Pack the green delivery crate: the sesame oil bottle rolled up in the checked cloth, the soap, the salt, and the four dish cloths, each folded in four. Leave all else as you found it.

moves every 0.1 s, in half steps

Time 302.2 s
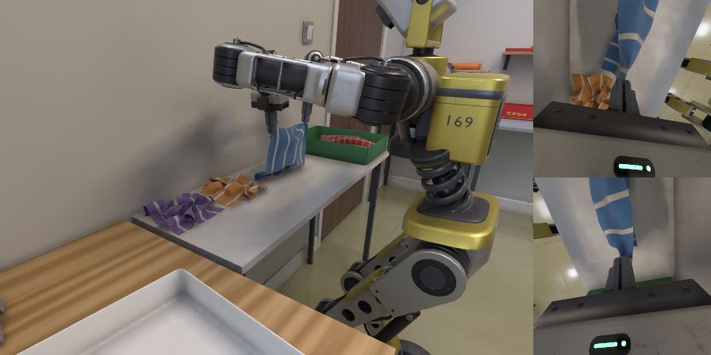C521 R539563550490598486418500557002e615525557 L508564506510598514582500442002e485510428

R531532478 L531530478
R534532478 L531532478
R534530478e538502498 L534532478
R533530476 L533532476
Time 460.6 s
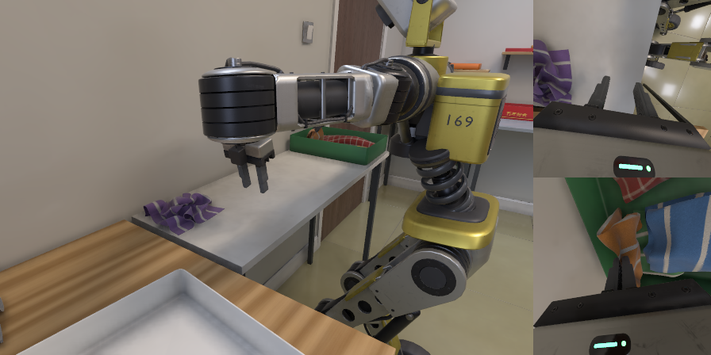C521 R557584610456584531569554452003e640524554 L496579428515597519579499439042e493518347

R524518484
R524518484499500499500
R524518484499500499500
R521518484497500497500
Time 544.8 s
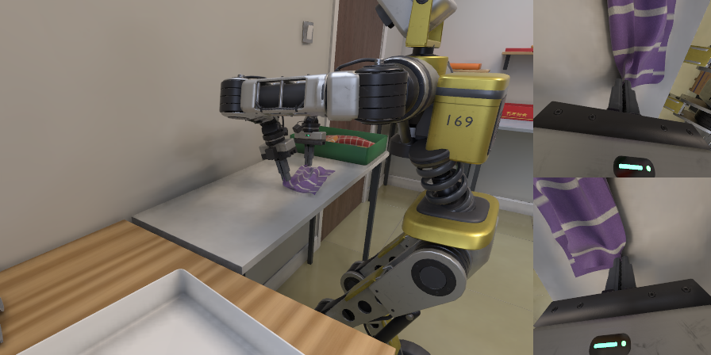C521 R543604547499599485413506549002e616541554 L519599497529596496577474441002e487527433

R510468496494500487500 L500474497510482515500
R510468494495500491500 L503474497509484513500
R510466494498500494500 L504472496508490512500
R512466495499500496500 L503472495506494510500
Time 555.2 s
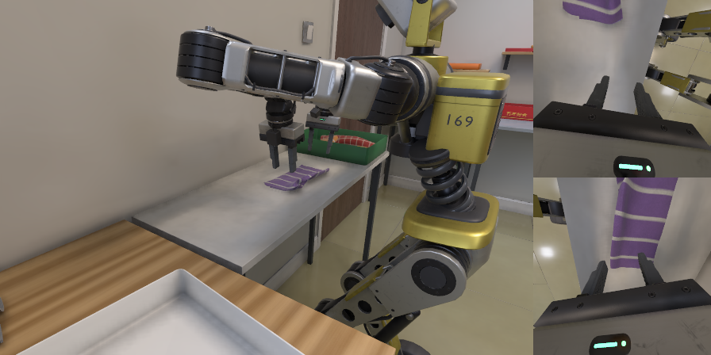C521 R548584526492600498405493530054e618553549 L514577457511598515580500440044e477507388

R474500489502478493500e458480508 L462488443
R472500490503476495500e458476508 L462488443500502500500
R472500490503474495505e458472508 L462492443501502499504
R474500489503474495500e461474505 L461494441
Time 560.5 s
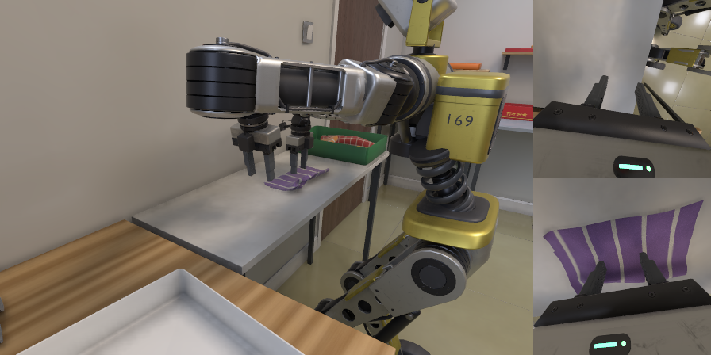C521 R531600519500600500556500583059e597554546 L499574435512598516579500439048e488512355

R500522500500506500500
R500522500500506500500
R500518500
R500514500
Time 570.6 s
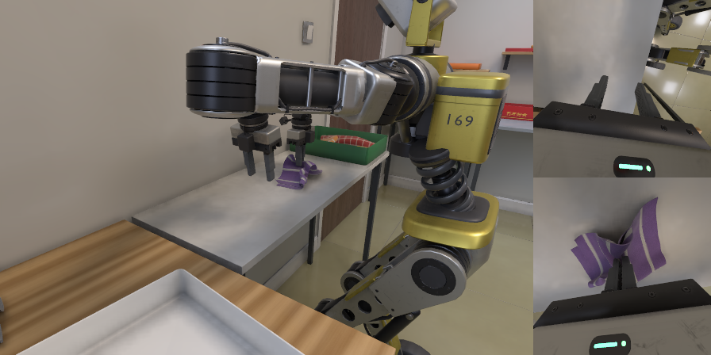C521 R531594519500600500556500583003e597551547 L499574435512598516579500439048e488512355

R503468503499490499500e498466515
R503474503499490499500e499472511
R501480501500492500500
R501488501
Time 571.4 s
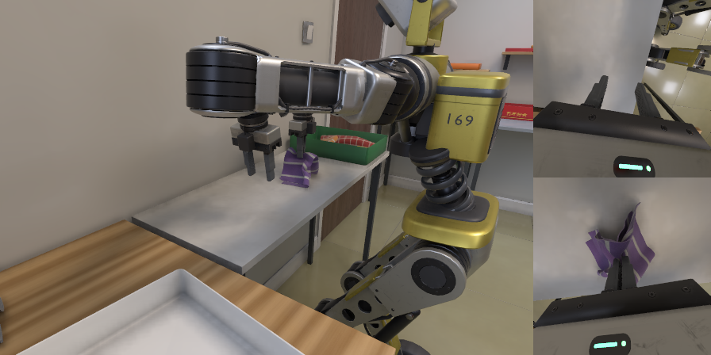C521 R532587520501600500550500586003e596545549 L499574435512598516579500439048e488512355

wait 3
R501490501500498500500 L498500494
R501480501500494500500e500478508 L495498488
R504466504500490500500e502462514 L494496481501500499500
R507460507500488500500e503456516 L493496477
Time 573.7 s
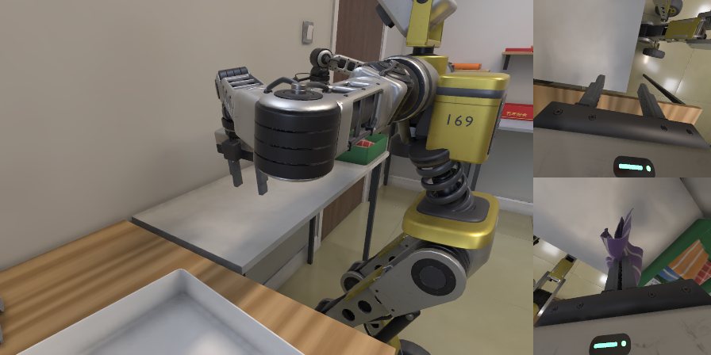C521 R546561541498600506472494596003e615524557 L494571410511598516579501439058e510524332

R525488537503468500500 L500500470497500500500
R525490537504468502500 L499500472
R523492538504468502500 L500498470
R525492540504468502500 L500496470500500500504
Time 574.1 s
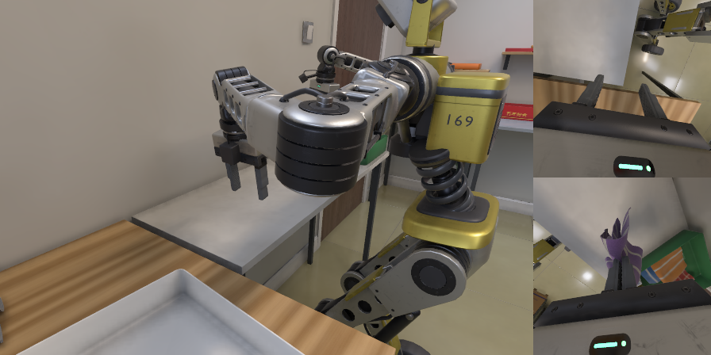C521 R551559549496600508450491586003e623523557 L494571403511598515579500439062e516526329

R525492540503468503500 L500498470499500501500
R526492541503468503500 L502498469e529520490
R527494543503466503500 L502498469
R524496543503468503500 L500498470500500500503
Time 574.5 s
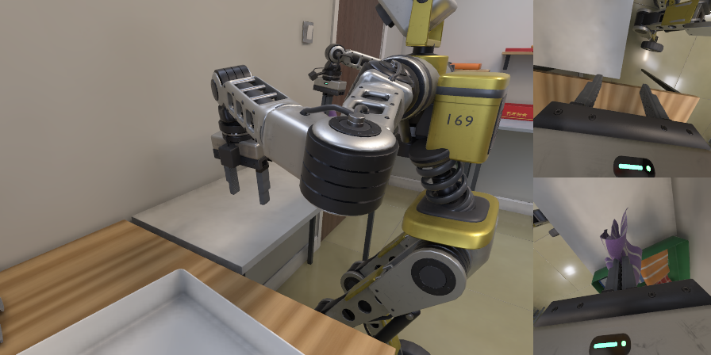C521 R557557559491599508429488569003e632522556 L494570396511598515579501439066e523530326

R521498535503474500500 L501498475
R514498525503480500500 L501498483
R508498512501490501500 L500500492
hold
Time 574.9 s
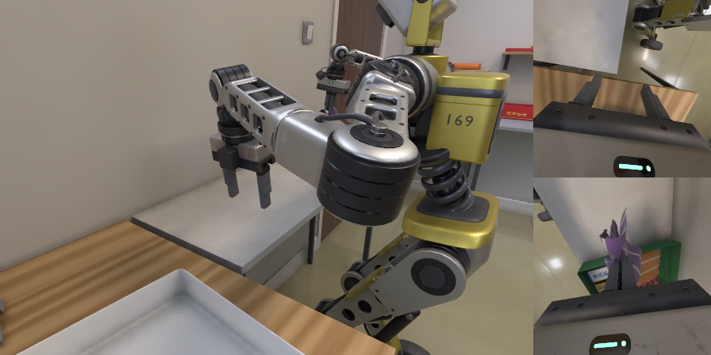C521 R561557564489599508420486558003e636522555 L494570392511598515579501439069e527531325

R500500500 L500500500499500501500
hold
L500500500
hold
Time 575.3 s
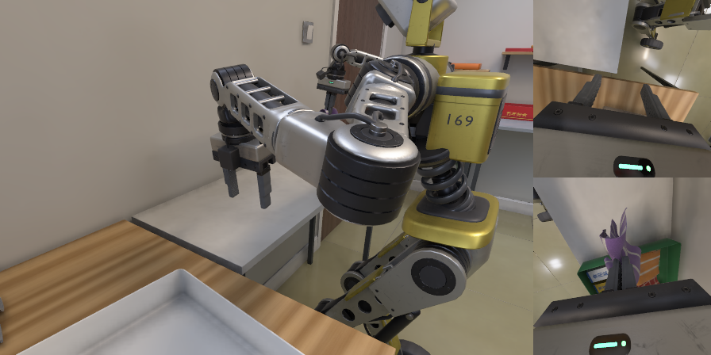C521 R561557564489599508420486558003e636522555 L494570392510598514579501439069e527531325

hold
hold
hold
hold
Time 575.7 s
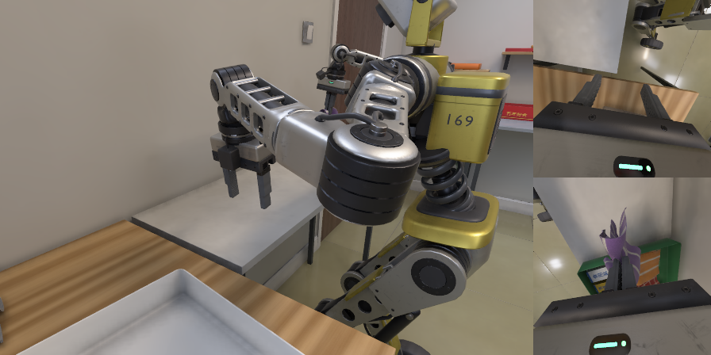C521 R561557564489599508420486558003e636522555 L494570392510598514579501439069e527531325

hold
hold
hold
R487502498501498501500
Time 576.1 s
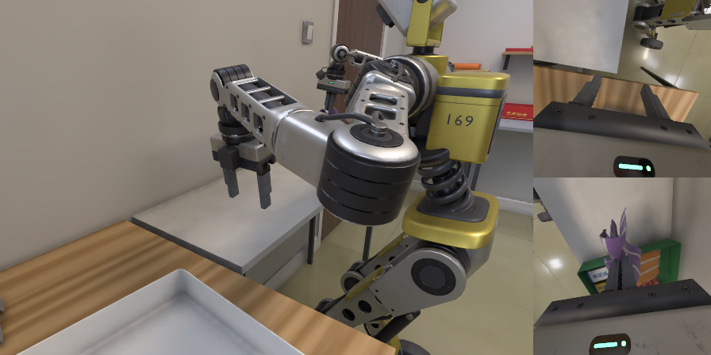C521 R561557564489599508420486558003e636522555 L494570392510598514579501439069e527531325

R475506496
R459510493503500503500
R450514491504500504500
R445516493504500507500
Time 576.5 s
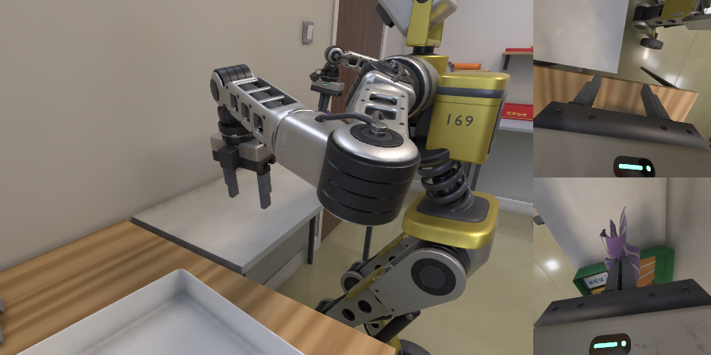C521 R553559563487599510420483557003e630523556 L494570392510598514579501439069e527531325

R446518497504500507500
R449518500507500507500
R450518501507498507500
R447520504505498509500
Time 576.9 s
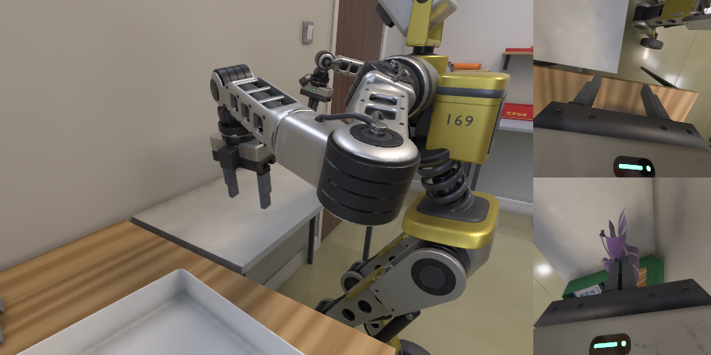C521 R542563563481597514421477556003e622525557 L494570392510598514579501439069e527531325

R447522510505500509500
R446524511506500510500e470506500
R448524511508500512500
R457526512508500512500
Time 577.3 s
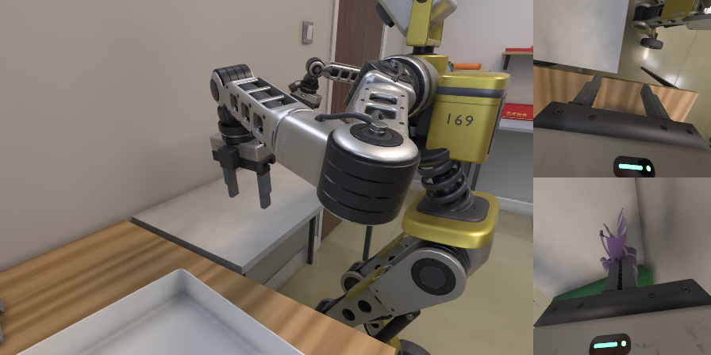C521 R530568565475595518423469555003e616527557 L494570392510598514579501439069e527531325

R468530509508500509500
R481530506509500510500
R493532501509500513500
R500534500509500513500
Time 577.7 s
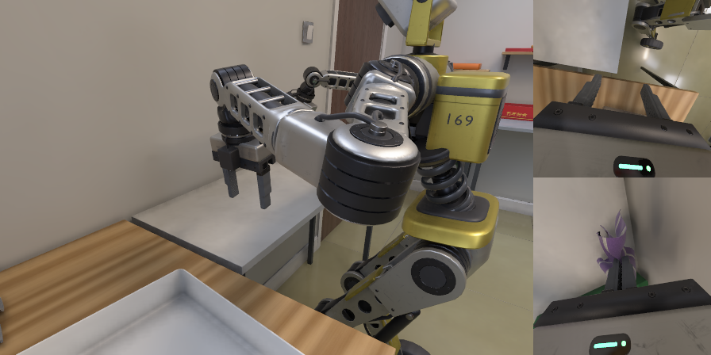C521 R526574566467591524425460553003e616530557 L494570392510598514579501439069e527531325

R501534499508500512500
R507532496506500510500
R512530492506500510500
R521530484505500509500
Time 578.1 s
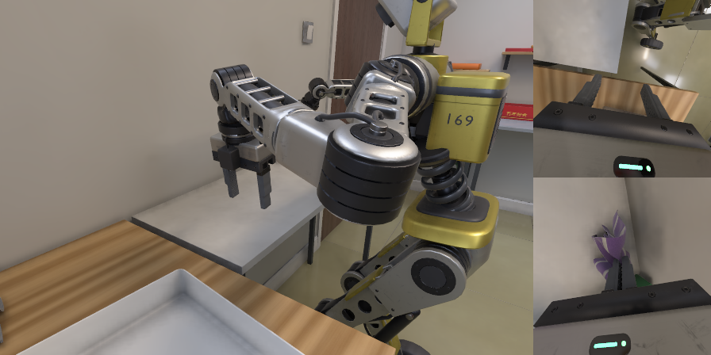C521 R527581566461588528429452551003e621533556 L494570392510598514579501439069e527531325

R527528479505500509500
R530526476505500506500
R531528475505500506500
R531530475504500507500
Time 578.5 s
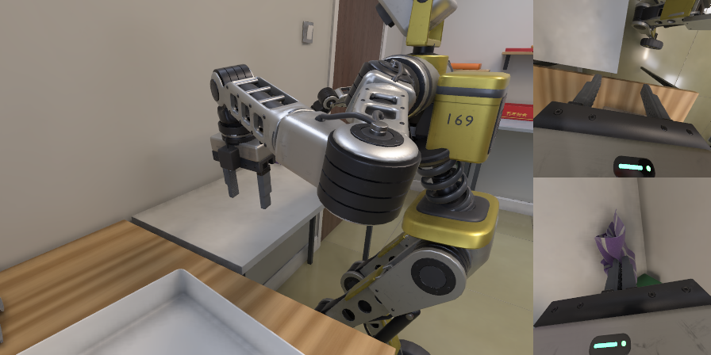C521 R533587561456584532432445548003e628535555 L494570392510598514579501439069e527531325

R533530476502500506500
R533528476504500504500
R531526475504500504500
R534526475504500504500
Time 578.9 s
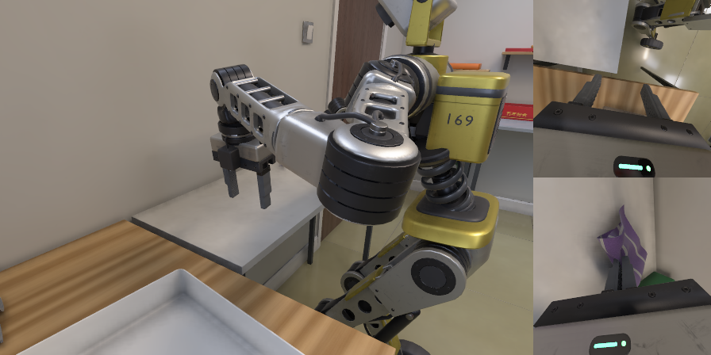C521 R540593555452581534434441547003e635536553 L494570392510598514579501439069e527531325

R534524475
R536522474503500503500
R536520471502500506500
R536520471
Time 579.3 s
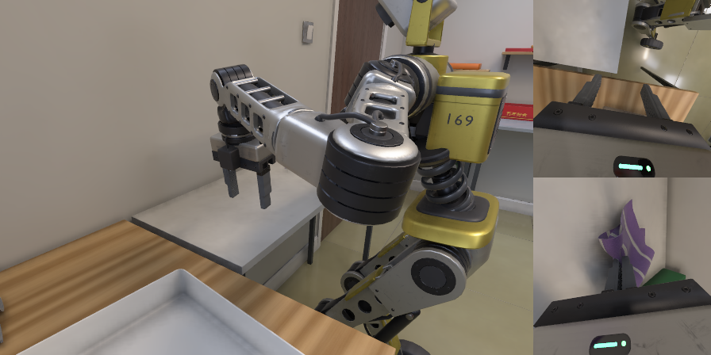C521 R547598550450579536436438546003e642536551 L494570392510598514579501439069e527531325

R537516472501500501500
R536512474
R531510475
R521506479e516508491
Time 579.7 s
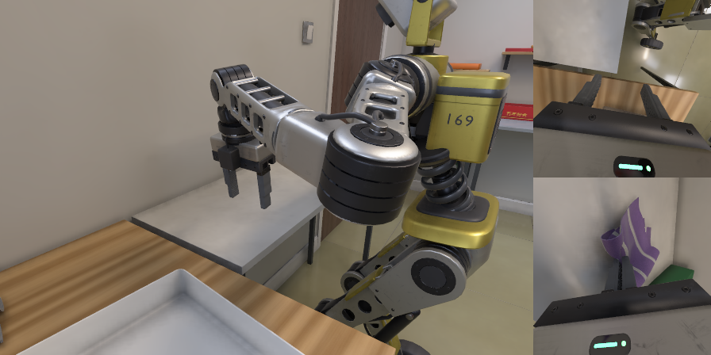C521 R554601544449578537437437545003e646536550 L494570392510598514579501439069e527531325

R512504487e522524486
R510502494e527532479
R505502488500496500500e526544472
R501500483500496503500e528558462
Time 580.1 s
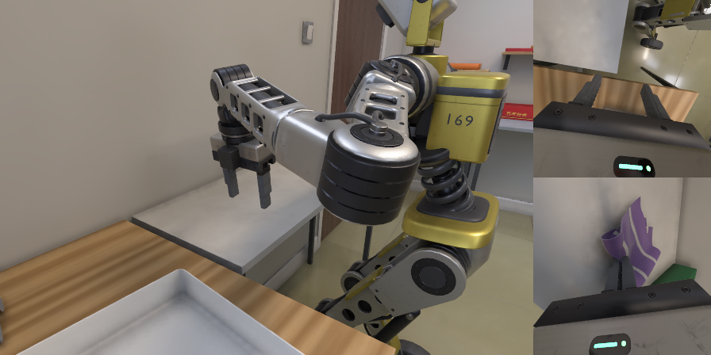C521 R557601542449578536436437545003e651542545 L494570392510598514579501439069e527531325

R509502492500500500500e534566451
R512502495500502500500e538580431
R516500494e538598402
R521502500501504499500e531580408
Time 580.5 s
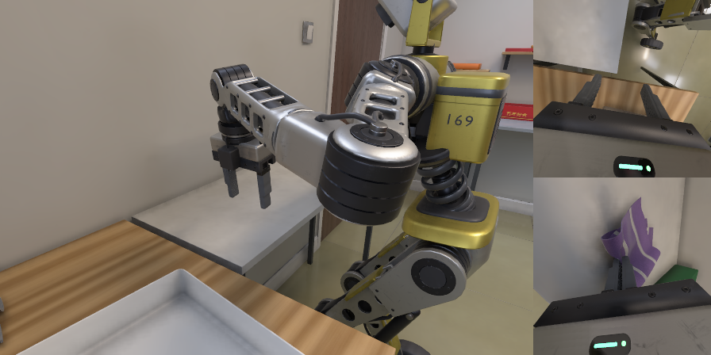C521 R559601539448578535436437545003e659559531 L494570392510598514579501439069e527531325

Re516538451
R503500503
hold
hold
hold
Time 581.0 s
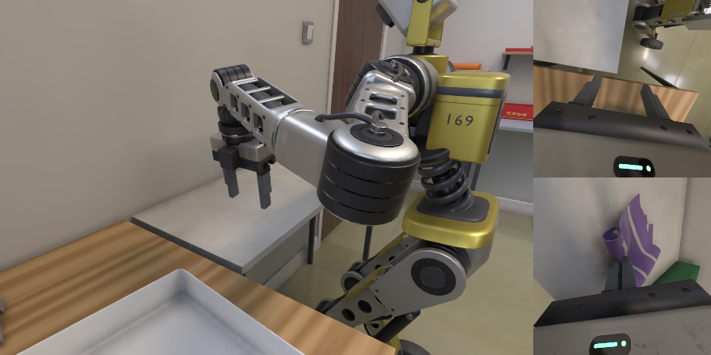C521 R561602539449578537436437545003e661564525 L494570392510598514579501439069e527531325

R500500500500500500505
hold
R501500499499500499512
R503502495496500496500
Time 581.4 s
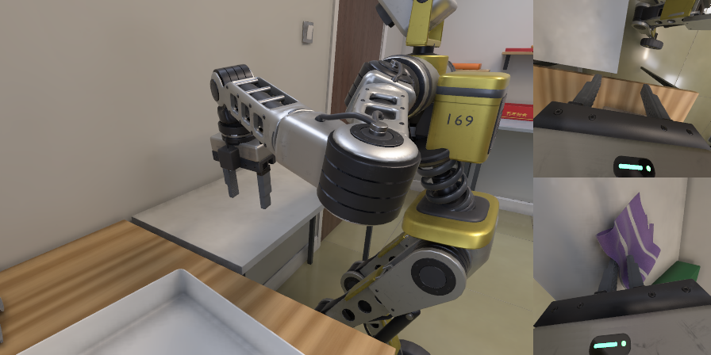C521 R561602539449578536436438545017e661564525 L494570392510598514579501439069e527531325

R506500492493500493505
R512496489492500488500
R515490490490500485500
R512484492487500482500
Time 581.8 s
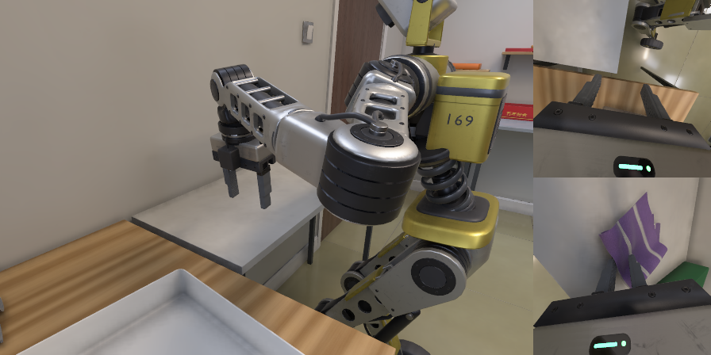C521 R563601537456584531432446549023e659563528 L494570392510598514579501439069e527531325

R507478499486500481505
R504470502486500481500
R501464504487500479500
R500460506487500479500
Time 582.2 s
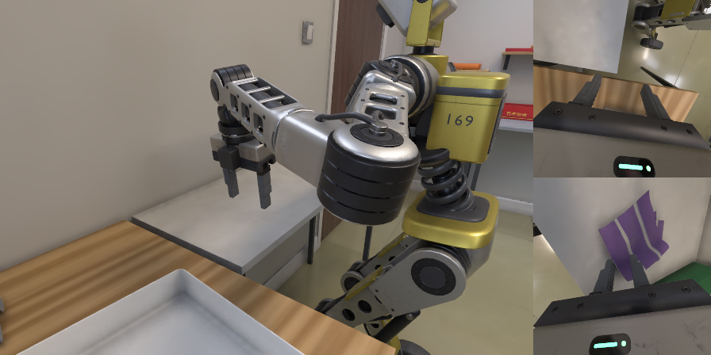C521 R564595537469592522425462554028e651562534 L494570392510598514579501439069e527531325

R498460507486500481505e447492537
R498462513487500482500e454478538
R498464518488500484503e461470537
R497466524488500484500e465466536
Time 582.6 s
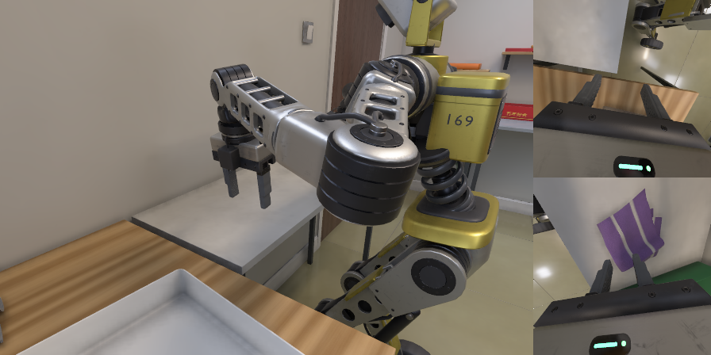C521 R564587539480597514421475556036e641559542 L494570392510598514579501439069e527531325

R497466530488500484503e468464534
R495466537490500485500e470464529
R494468538491500487500e474466525
R495474534492500491500e480468520
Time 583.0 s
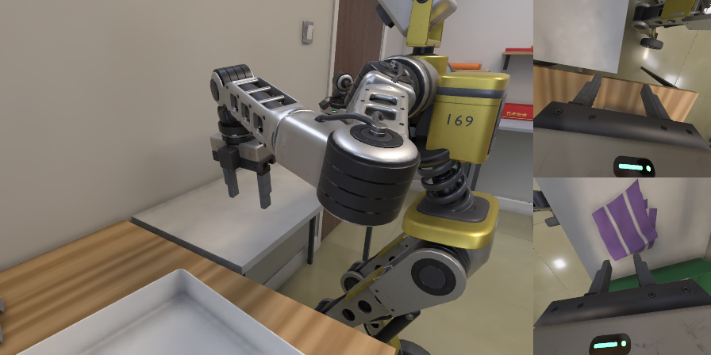C521 R563579547493600505419491558039e634551548 L494570392510598514579501439069e527531325

R496482525495500494500e489472515
R499490514e497482508
hold
hold
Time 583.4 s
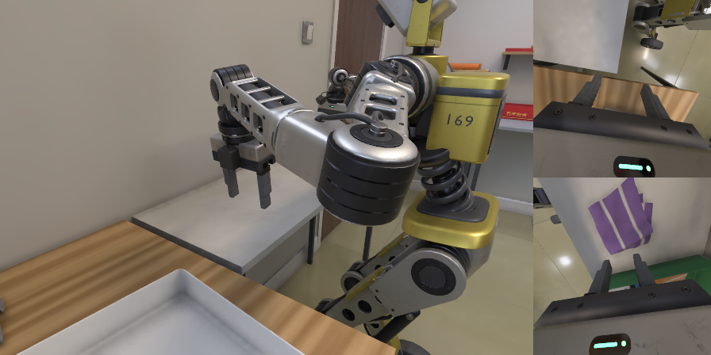C521 R563577550495600503419495558039e633547551 L494570392510598514579501439069e527531325

hold
R494504502499506499500
R491506505497514497500e487496503
R487510506497520497500e484490506
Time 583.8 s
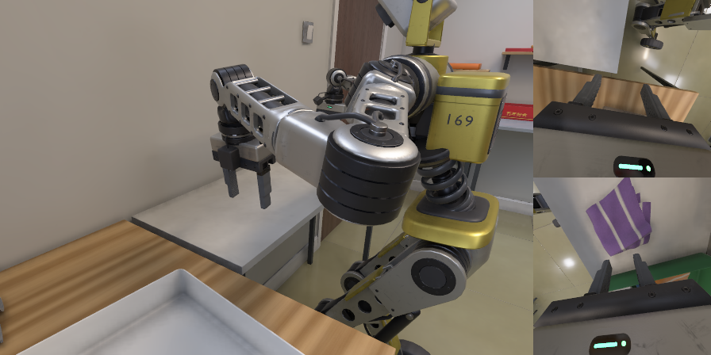C521 R561578551497600502423496563039e631547551 L494570392510598514579501439069e527531325

R484512509499526496500e483490507
R481514509496530496500e477492507
R481512509496530496500e480490507
R483512507496528496500e481488506
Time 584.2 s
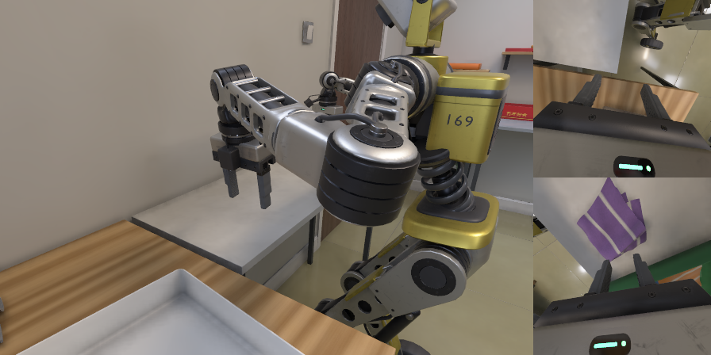C521 R557580553501600500438501578039e627545552 L494570392510598514579501439069e527531325

R483514507496528496497e484488506
R484514506496528498500e486490505
R484514506496530498500e488490505
R486514505497530500500
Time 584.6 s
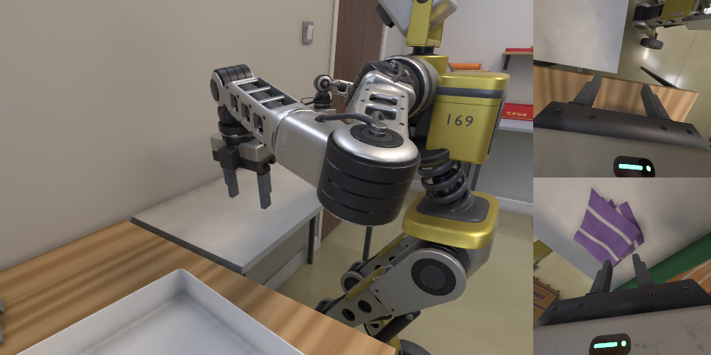C521 R554584554502600496456505590036e624543554 L494570392510598514579501439069e527531325

R487514503497528500500
R487514503497530500500
R486514505494532500500
R487514506494536500500
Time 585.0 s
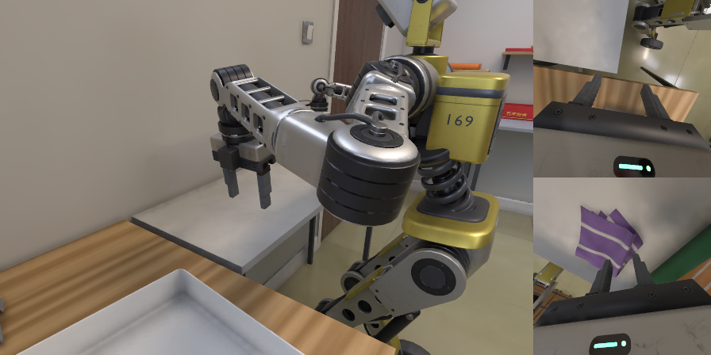C521 R551587555501600492478508597036e621544553 L494570392510598514579501439069e527531325

R488514505496538501500
R487516503497538500500
R487516503496538498500
R487516503494536500500
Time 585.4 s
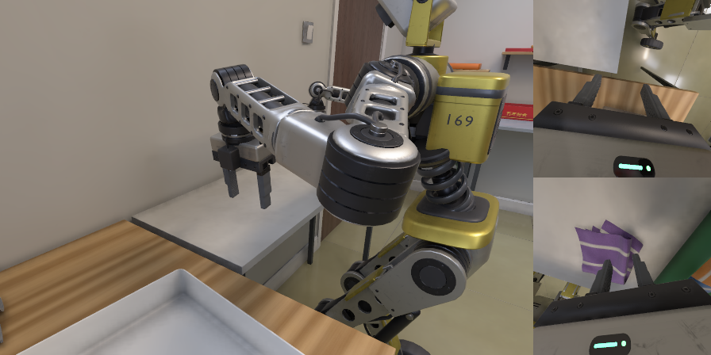C521 R548590556499599489507511599036e620546553 L494570392510598514579501439069e527531325

R489514502496534501500
R491516502497530500500
R493516501497526500497
R494516502499518501497
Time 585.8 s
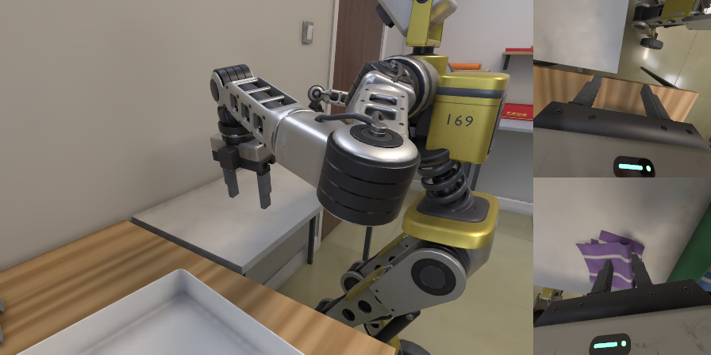C521 R547593556497599487527514595033e619548552 L494570392510598514579501439069e527531325

R496516501499512501500
R499518501500508500500
R500518500
R500518500
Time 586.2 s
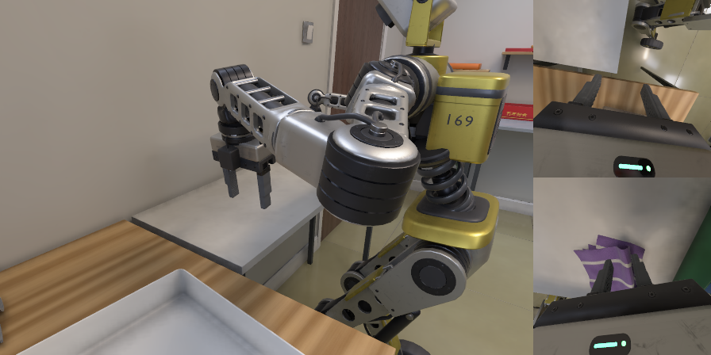C521 R546597557496599487532514594033e619549551 L494570392510598514579501439069e527531325

R500520500
R500520500
R500520500
R500516500
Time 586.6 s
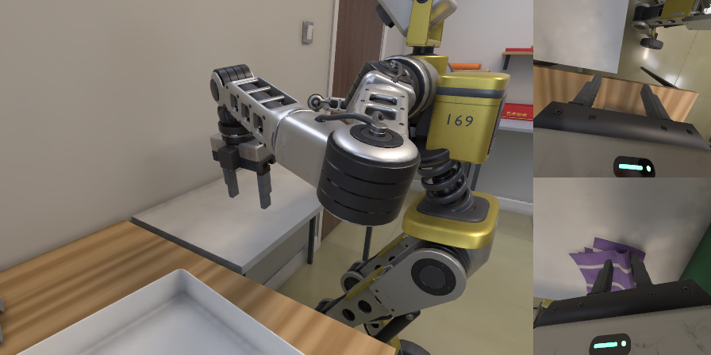C521 R546601557496599487532514594033e619551551 L494570392510598514579501439069e527531325

R500512500
hold
hold
hold
R500502500
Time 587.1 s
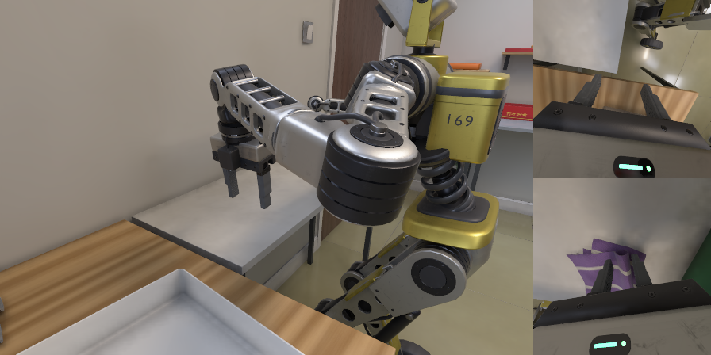C521 R546602557496599487532514594033e619551550 L494570392510598514579501439069e527531325

R499504501500500500491
R500504503
R501502504499500501490
R502500506
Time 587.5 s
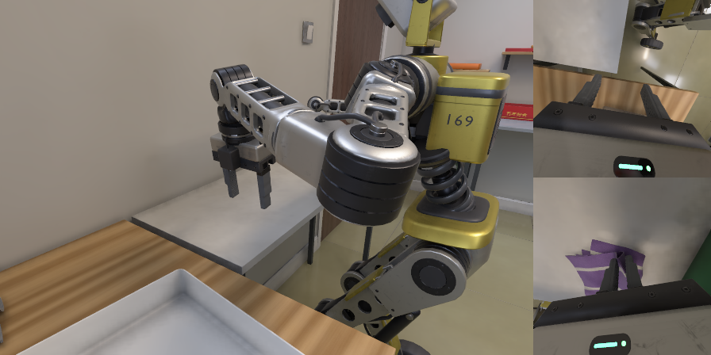C521 R546603557495599486532514594014e619551550 L494570392510598514579501439069e527531325

R502500506500500500493
R502500506
R502500506
R501500504
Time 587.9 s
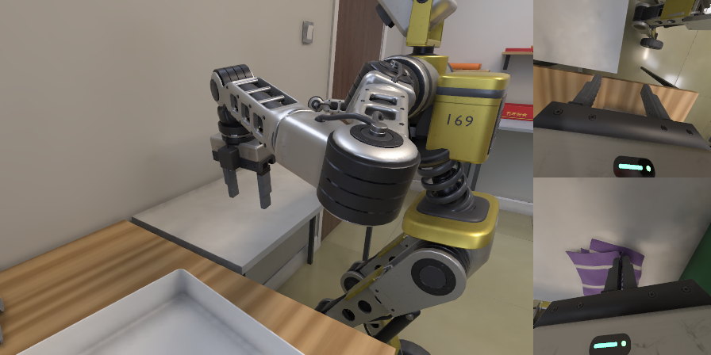C521 R547603559496599487532514594004e620551550 L494570392510598514579501439069e527531325

hold
hold
R500500500500500500495
hold
hold
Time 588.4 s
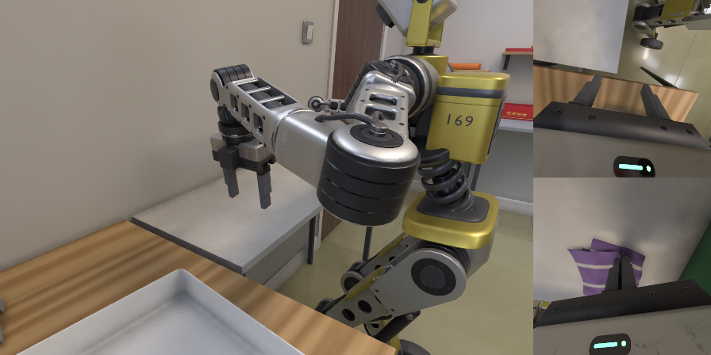C521 R547603559496599487532514594002e620551550 L494570392510598514579501439069e527531325

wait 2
R501500501
hold
R500500503
hold
R500500503500502500500
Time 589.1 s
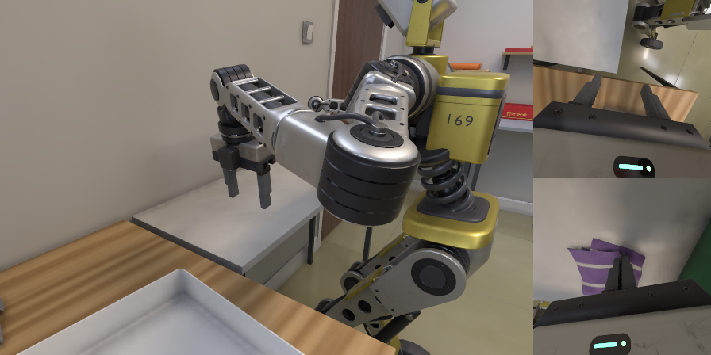C521 R547603559496599487532514594002e620551550 L494570392510598514579501439069e527531325

R502500506499506501500
R506498510499512501500
R506498513499518501500
R508498515499522501500
